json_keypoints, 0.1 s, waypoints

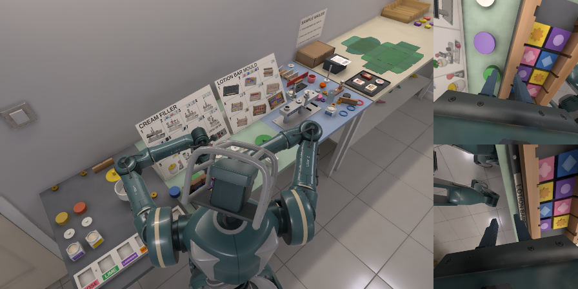R 250 -60 96, 0 1 -100, 87 50 1, 35. L 420 55 87, 1 0 -100, -87 -50 -1, 35. Base. Camera -335 57 1056, 68 -6 -73, -14 -99 -5
{"right": {"points": [249.2, -60.5, 216.3, 226.2, -73.5, 96.2, 273.4, -46.1, 96.5]}, "left": {"points": [419.2, 54.9, 207.2, 396.6, 41.7, 87.0, 443.8, 69.0, 87.5]}, "base": [0.0, 0.0, 0.000]}

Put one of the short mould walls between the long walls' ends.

{"right": {"points": [249.3, -59.6, 216.3, 226.2, -72.6, 96.2, 273.8, -45.8, 96.5]}, "left": {"points": [429.7, 123.8, 217.2, 406.6, 110.9, 97.1, 453.7, 138.4, 97.4]}, "base": [-0.1, 0.1, 0.000]}
